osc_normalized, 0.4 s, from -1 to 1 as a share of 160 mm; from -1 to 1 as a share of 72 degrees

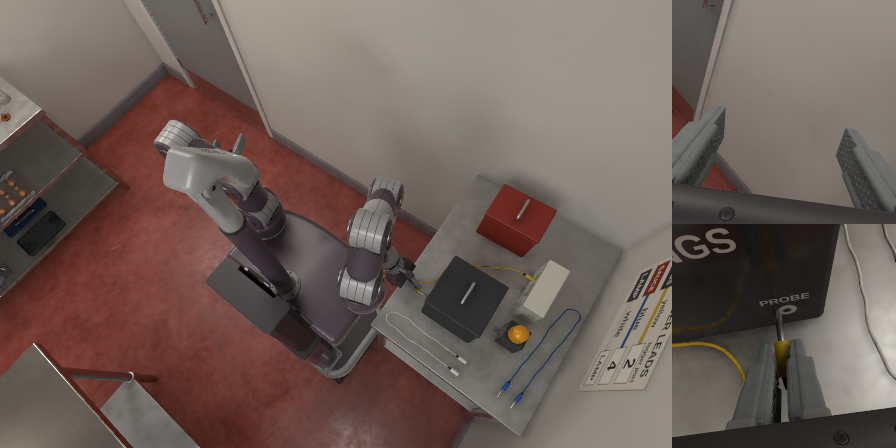R 228 -280 64, 1 -68 -74, -100 -2 1, 12. L 204 490 355, 83 50 -26, 56 -78 28, 94. Base. Camera -132 -384 1451, 26 32 -91, 61 -78 -10

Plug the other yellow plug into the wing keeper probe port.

[-0.044, -0.019, -0.063, 0.012, -0.001, -0.001, 1.00, 0.000, 0.000, 0.000, 0.000, 0.000, 0.000, -1.00, 0.000, 0.000, 0.000]
